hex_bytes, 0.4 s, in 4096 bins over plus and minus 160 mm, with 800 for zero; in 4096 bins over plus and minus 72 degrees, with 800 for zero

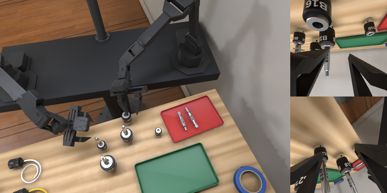R -255 773 284, 50 85 14, 10 -22 97, 60. L -82 739 342, 11 58 -81, 97 -25 -5, 38. Camera 865, -3 87 49, 100 4 0

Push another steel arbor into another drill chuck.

79F9D0895A9D8A397E016A41D177726D2B187D06E2
